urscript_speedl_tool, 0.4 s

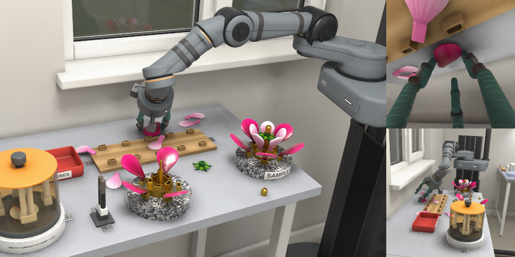R -78 716 1374, -9 77 63, -76 36 -55, 63. Base. Camera 746, 3 47 88, 100 -7 0

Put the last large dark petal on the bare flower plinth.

speedl(in_tool([-0.014, -0.010, -0.022, 0.00, 0.00, 0.00]), a=5)
rq_move(155)
set_base([0.000, 0.000, 0.000])
